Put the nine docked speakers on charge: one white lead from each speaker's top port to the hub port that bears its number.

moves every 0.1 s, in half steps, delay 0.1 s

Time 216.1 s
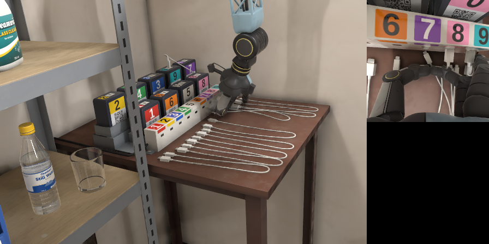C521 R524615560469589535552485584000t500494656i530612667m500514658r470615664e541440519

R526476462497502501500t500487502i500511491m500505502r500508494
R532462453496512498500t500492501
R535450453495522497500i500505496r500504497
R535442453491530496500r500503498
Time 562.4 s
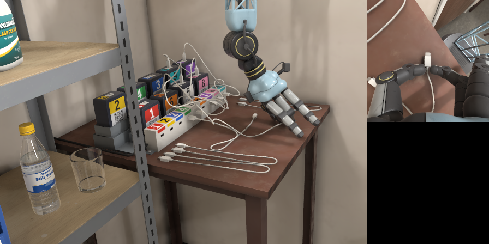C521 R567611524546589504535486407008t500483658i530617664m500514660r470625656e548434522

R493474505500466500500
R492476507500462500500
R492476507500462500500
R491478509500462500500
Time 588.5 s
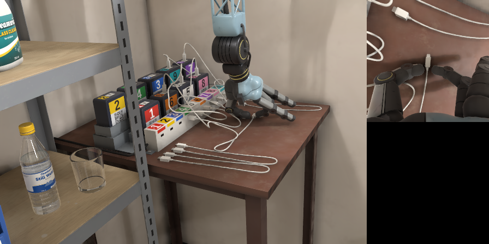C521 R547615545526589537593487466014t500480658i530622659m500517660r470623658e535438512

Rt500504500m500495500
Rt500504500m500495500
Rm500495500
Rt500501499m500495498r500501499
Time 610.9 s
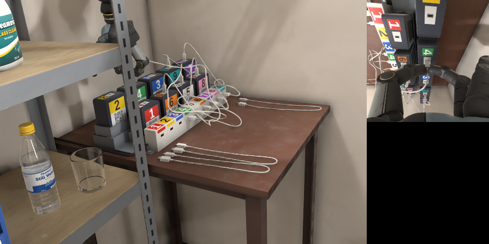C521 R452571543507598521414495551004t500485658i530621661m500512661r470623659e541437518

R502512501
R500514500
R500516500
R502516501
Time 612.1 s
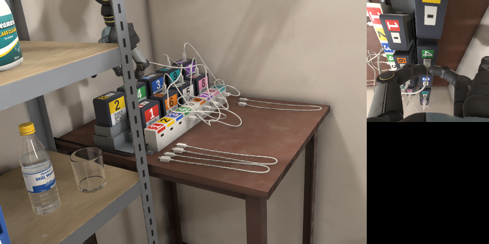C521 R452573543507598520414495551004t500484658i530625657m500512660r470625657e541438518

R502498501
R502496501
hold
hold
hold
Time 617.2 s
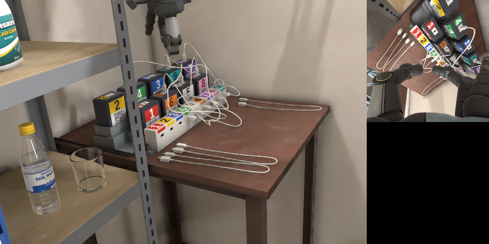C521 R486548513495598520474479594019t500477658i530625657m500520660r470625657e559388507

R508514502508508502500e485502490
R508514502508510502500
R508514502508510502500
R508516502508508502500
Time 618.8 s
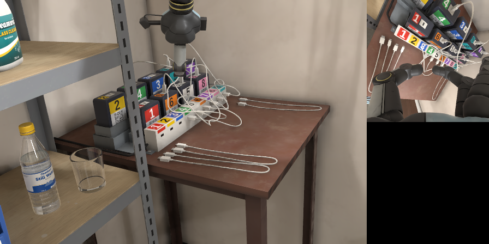C521 R492561513487590542507458591019t500477658i530625657m500520660r470625657e541391493

R505514489503510513500e474506476
R504512488503508513500e475504474
R506512487500508513500e477504475
R505512485500508513500e477504475
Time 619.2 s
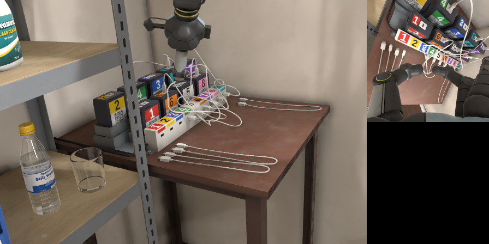C521 R493564511482588545516458589019t500477658i530625657m500520660r470625657e536392488

R504510484498510513500e478502473
R506510483498508513500e478504473
R504510482496508512500e478504473
R504510482496508512500e479504474
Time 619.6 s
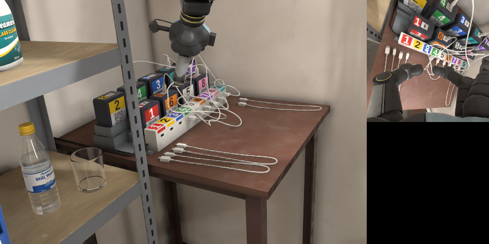C521 R494566507477587544525461589019t500477658i530625657m500520660r470625657e531393483

R507510481495508511500e479504474
R510510480495506511500e481504475
R507508481493506510500e481502475
R508510479494508508500e482504473
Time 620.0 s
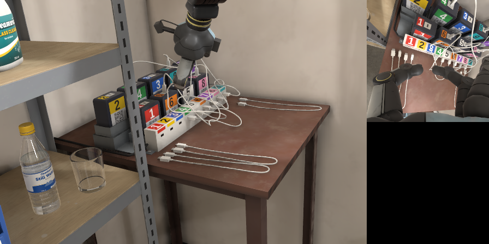C521 R495568503472586542532467589019t500477658i530625657m500520660r470625657e527394478

R508508479494508508500e484502474
R510508480492506507500e485504477
R509506482492506507500e487502478
R511506483493506505500e487502478
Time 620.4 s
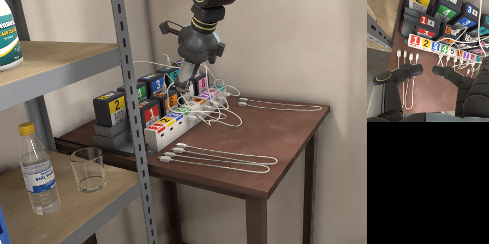C521 R496569499470587539538474589019t500477658i530625657m500520660r470625657e524394474

R510506480493506505500e487504478
R511504483493506505500e487502480
R510506485493506505500e487502480
R509506487494504504500e490502484
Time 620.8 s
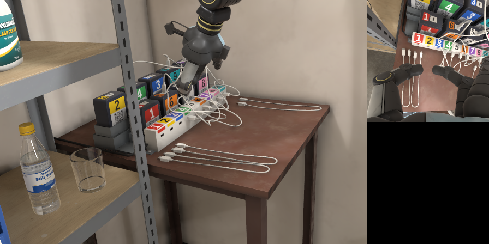C521 R498571496468588536543480588019t500477658i530625657m500520660r470625657e522395470

R509504487495504502500e492502485
R509502487495504502500e494500486
R508502488495504502500e494500486
R506502492495504502500e495502488
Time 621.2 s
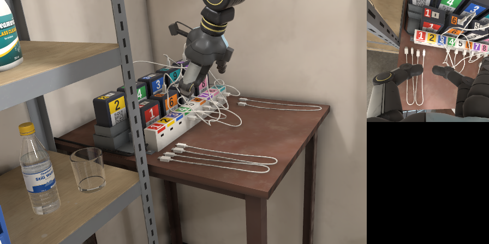C521 R500571493467589533546484587019t500477658i530625657m500520660r470625657e520395467

R504502493e496502491
R505502494497502501500e496502494
R504502496e497502496
R504500497e499500497
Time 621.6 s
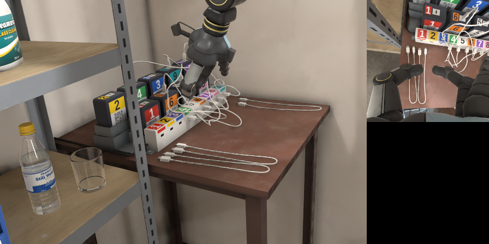C521 R501572492467589532547486587019t500477658i530625657m500520660r470625657e520395465

Re499500497
hold
R500500500
hold
hold
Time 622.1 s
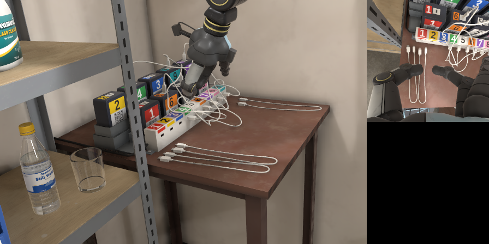C521 R501572492467589532547486587019t500477658i530625657m500520660r470625657e520395465

R499524497
R496552494500502500500
R495582488e458584508
R493598487499502502500e454600508
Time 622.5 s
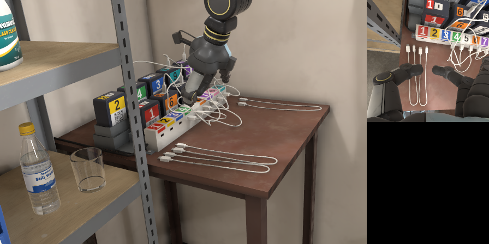C521 R501579491468589532548486587019t500477658i530625657m500520660r470625657e517400466

R495604488
R497598492500502500500
R497580496
R499558497
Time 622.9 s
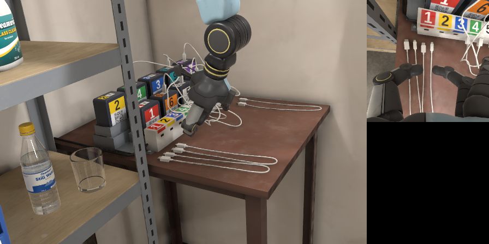C521 R500599489468589532549487586019t500477658i530625657m500520660r470625657e509420468

R500530500
hold
hold
hold
hold
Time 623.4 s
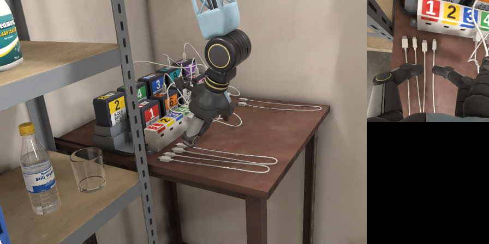C521 R499604489468589532549487586019t500477658i530625657m500520660r470625657e507428469

R486510506500498500500
R471520513500494500500
R460530518500492500500
R454534520500492500500e496530507
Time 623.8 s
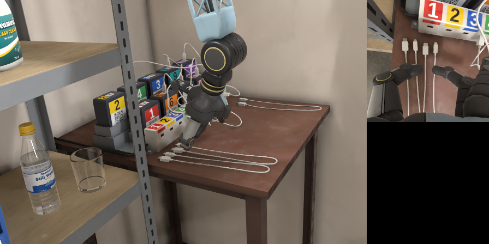C521 R495608491467589531546487588019t500477658i530625657m500520660r470625657e506431469

R466534514e495534502
R478530509e494530499
R492524503e496524503
R497518501e498518504
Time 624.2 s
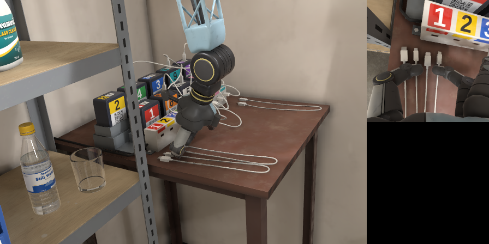C521 R489614493467589530544487589019t500477658i530625657m500520660r470625657e505437470

Re499510502
R499504502
Rt500500501
hold
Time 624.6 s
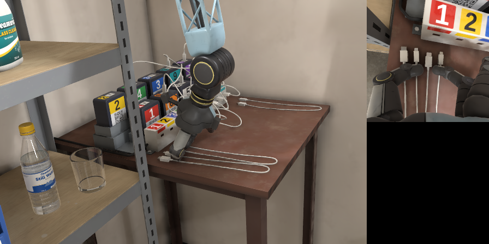C521 R489615493466589530544487589019t500478657i530625657m500520660r470625657e505438470

hold
R501502503500500500500
Rt500502501m500497500
Rt500504501m500495500
hold
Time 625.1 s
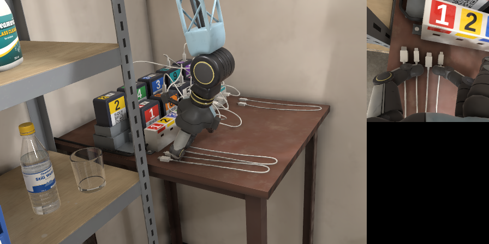C521 R489615493466589530544487589017t500479657i530625657m500519660r470625657e506438471

Rt500504500m500495500
Rt500504500m500495500
Rm500495500
Rt500501499m500496498r500499501
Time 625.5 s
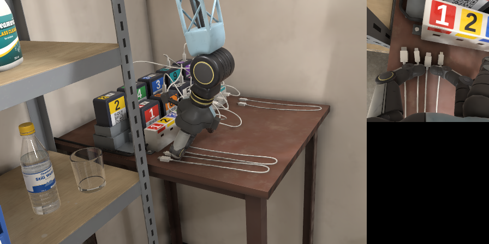C521 R489615493466589530544487589009t500482658i530625657m500514660r470625657e506438471

Rt500507496i500494505m500487492r500494505
Rt500512493i500493506m500479486r500493506
Rt500514492i500493506m500477485r500493506
Ri500492506r500492506
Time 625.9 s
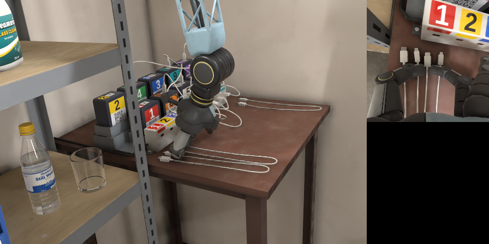C521 R489615493466589530544487589008t500482658i530620661m500514661r470620661e506438471

Ri500492506r500492506
Ri500492506r500492506
Ri500492505r500492505
Ri500492505r500492505
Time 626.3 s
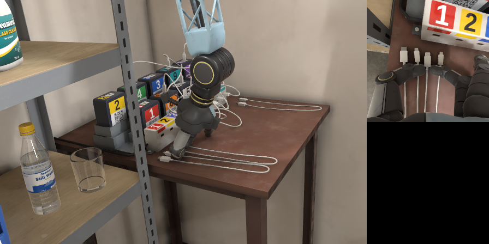C521 R489615493466589530544487589008t500482658i530612667m500514661r470612667e506438471

Rt500515492i500492505r500492505
Ri500492504m500476485r500492505
R500504500
Ri500496502r500492505
